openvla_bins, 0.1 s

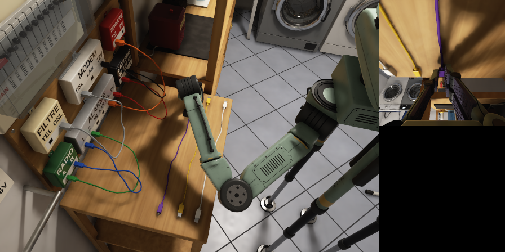R 12 -110 1141, 6 5 100, -98 -20 7, 12. Base. Camera 873, 6 -61 -79

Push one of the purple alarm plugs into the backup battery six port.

128 121 119 129 122 120 0 128 128 128
